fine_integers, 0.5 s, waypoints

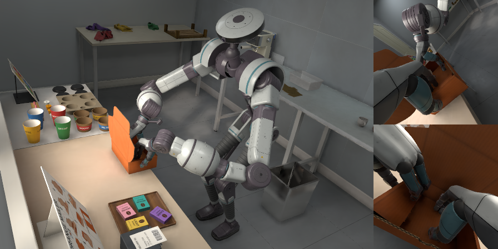R 680 -38 773, 2 11 -99, 100 0 3, 51, tips 21 23 152, 29 96 154, 6 93 153. L 691 87 807, 26 -18 -95, 4 98 -18, 39, tips 22 -31 153, 30 -94 155, 6 -87 155. Base. Camera 1297 1310 1784, -50 -72 -48, -85 52 11
67954,-3818,77301,-21736,-21815,-1450,5116,2080,2285,15235,2949,9554,15449,609,9329,15341,69139,8730,80747,197,28623,-2644,3869,2150,-3119,15348,3000,-9375,15503,584,-8680,15495,0,0,0

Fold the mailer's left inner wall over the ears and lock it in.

68087,-3909,75332,-21809,-21917,-1737,5462,2161,2104,15341,2947,9573,15449,599,9594,15431,70670,9199,79434,-106,29768,-819,3129,2170,-3877,15348,2994,-9349,15500,584,-8644,15473,0,-3,-2
